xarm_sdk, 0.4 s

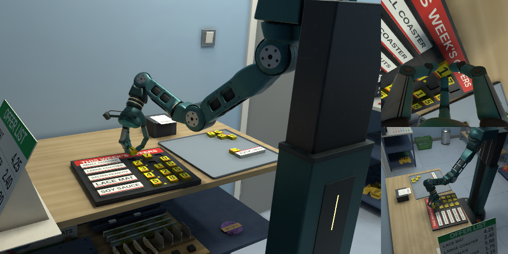R 534 234 843, 5 0 -100, 48 -88 3, 27, tips 0 -24 152, 17 10 151, -19 11 151. Base. Camera -674 781 1377, 79 -52 -32, -54 -84 5
arm.set_servo_cartesian([534.4, 234.4, 843.0, 178.5, -2.3, 28.8])
arm.set_gripper_position(155)
arm.move_thumb(0.0, -23.8, 151.6)
arm.move_index(17.2, 9.9, 150.6)
arm.move_middle(-18.9, 10.9, 150.9)
base.move(0.0, 0.0, 0.0)

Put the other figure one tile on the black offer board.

arm.set_servo_cartesian([520.4, 240.6, 828.7, 180.0, 0.2, 26.6])
arm.set_gripper_position(70)
arm.move_thumb(-1.0, -12.8, 147.6)
arm.move_index(12.1, 8.9, 148.6)
arm.move_middle(-8.9, -0.1, 144.9)
base.move(-0.1, 0.0, 0.0)
